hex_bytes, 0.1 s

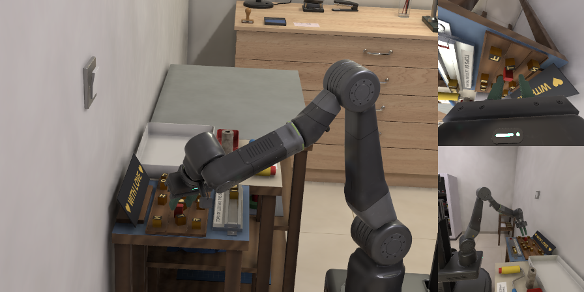R -60 846 1621, -25 84 48, -89 0 -46, 33. Base. Camera 1711, 2 39 92, 100 -4 0

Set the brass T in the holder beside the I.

80A7FF810800800800B35800800800
